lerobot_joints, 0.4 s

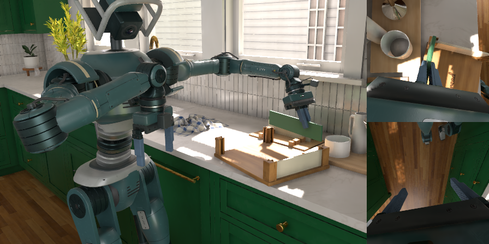R joints 87 52 -72 135 -81 102 -96, 307 -174 199, 0 0 -100, 0 100 0, 110. L joints 81 79 -84 88 -82 60 -22, 517 460 139, 43 -22 -88, -47 -88 -1, 8. Torso joints 487. Base. Camera 893 -890 545, -55 79 -27, 83 56 -4
{"right_j1.pos": 86.6, "right_j2.pos": 52.4, "right_j3.pos": -72.1, "right_j4.pos": 135.4, "right_j5.pos": -80.6, "right_j6.pos": 102.1, "right_j7.pos": -96.3, "right_grip.pos": 100, "left_j1.pos": 80.8, "left_j2.pos": 79.1, "left_j3.pos": -83.6, "left_j4.pos": 87.7, "left_j5.pos": -81.5, "left_j6.pos": 60.0, "left_j7.pos": -22.4, "left_grip.pos": 7, "t1.pos": 486.6, "forward.pos": 0.0, "left.pos": 0.0, "turn_left.pos": 0.0}

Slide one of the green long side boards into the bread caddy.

{"right_j1.pos": 86.5, "right_j2.pos": 52.4, "right_j3.pos": -72.1, "right_j4.pos": 135.4, "right_j5.pos": -80.6, "right_j6.pos": 102.1, "right_j7.pos": -96.4, "right_grip.pos": 100, "left_j1.pos": 80.6, "left_j2.pos": 78.3, "left_j3.pos": -83.4, "left_j4.pos": 87.6, "left_j5.pos": -81.8, "left_j6.pos": 60.0, "left_j7.pos": -22.1, "left_grip.pos": 0, "t1.pos": 486.8, "forward.pos": 0.1, "left.pos": -0.3, "turn_left.pos": 0.0}
